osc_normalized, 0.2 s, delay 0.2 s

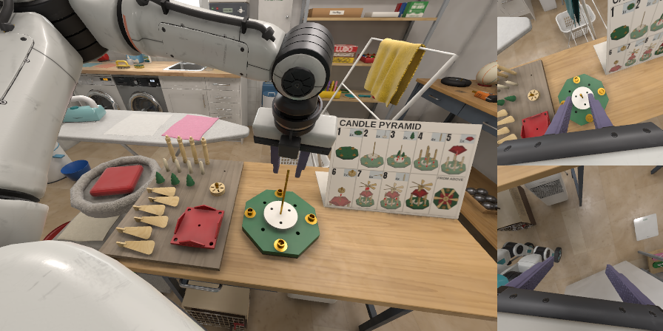R 222 -459 132, 0 0 -100, 1 -100 0, 128. L 473 138 233, 38 9 -92, 24 -97 0, 40. Base. Head 31 39. Camera 143 44 511, 66 40 -63, 52 -85 0

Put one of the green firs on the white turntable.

[0.000, 0.000, 0.000, 0.000, 0.000, 0.000, -1.00, -0.051, 0.293, 0.003, -0.024, 0.085, -0.114, 0.37, 0.000, 0.000, 0.000, 0.000, 0.000]
